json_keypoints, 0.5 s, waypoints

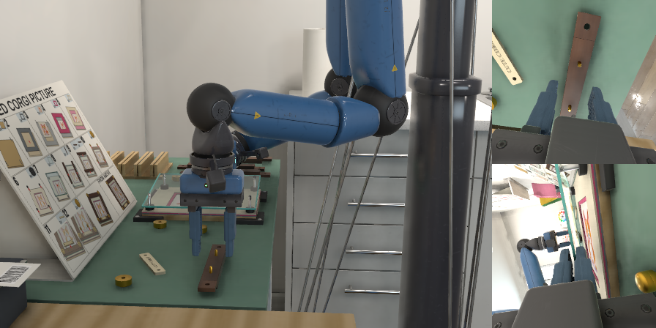R 358 -86 50, 21 97 -10, 0 -10 -99, 8. L 300 349 44, 0 0 -100, -100 0 0, 42. Base. Camera 176 1348 418, 7 -97 -23, -100 -7 0
{"right": {"points": [333.2, -203.0, 61.9, 358.1, -84.8, 63.7, 358.0, -87.6, 36.2]}, "left": {"points": [300.0, 348.5, 163.5, 268.6, 348.8, 43.6, 330.6, 348.8, 43.5]}, "base": [0.0, 0.0, 0.000]}

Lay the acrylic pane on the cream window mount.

{"right": {"points": [333.2, -200.3, 66.9, 357.9, -82.8, 53.5, 357.1, -89.3, 25.5]}, "left": {"points": [299.6, 348.9, 164.2, 268.3, 349.6, 44.3, 330.3, 349.6, 44.2]}, "base": [-0.1, 0.0, 0.000]}
